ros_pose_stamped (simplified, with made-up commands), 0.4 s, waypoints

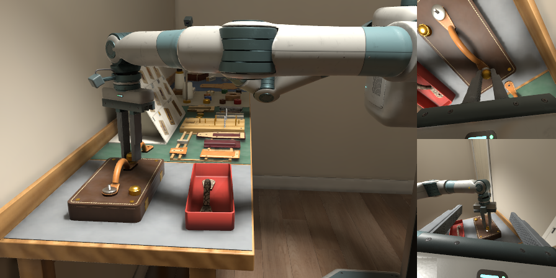R 710 -16 283, 24 97 -7, 93 -25 -26, 128. L 755 223 66, 0 0 -100, 89 -45 0, 24. Base. Camera 456 1162 398, 11 -95 -29, -99 -11 0
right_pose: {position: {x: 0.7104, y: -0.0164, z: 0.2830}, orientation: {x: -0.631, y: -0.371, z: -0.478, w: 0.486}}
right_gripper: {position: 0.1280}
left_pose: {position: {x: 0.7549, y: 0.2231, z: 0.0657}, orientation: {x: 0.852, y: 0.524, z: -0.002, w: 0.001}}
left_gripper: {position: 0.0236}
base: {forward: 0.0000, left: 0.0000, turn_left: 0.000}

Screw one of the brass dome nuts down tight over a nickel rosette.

right_pose: {position: {x: 0.7107, y: -0.0162, z: 0.2825}, orientation: {x: -0.631, y: -0.371, z: -0.478, w: 0.486}}
left_pose: {position: {x: 0.7556, y: 0.2237, z: 0.0636}, orientation: {x: 1.000, y: -0.005, z: -0.002, w: 0.000}}
left_gripper: {position: 0.0003}
base: {forward: 0.0001, left: 0.0000, turn_left: 0.000}
